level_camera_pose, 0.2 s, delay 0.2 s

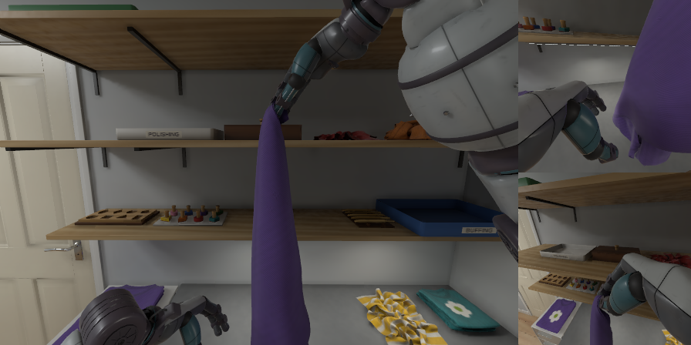R 38 -64 424, -56 81 17, 1 -19 98, 0, tips 22 48 154, 31 64 155, 7 62 154. L -100 476 414, 57 82 -2, -2 -1 -100, 80, tips 22 -8 153, 30 -108 154, 6 -109 154. Base. Head 0 9. Camera 1557, 0 15 99, 100 0 0
R510484356444581517501481598000t500500500i500500500m500500500 L475619353557582498498499400080t500500500i500500500m500500500 B500500500 E500500

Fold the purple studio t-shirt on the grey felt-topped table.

Rt505539481i497472486m500489494 Lt500501500i500499500m500501500 E500501
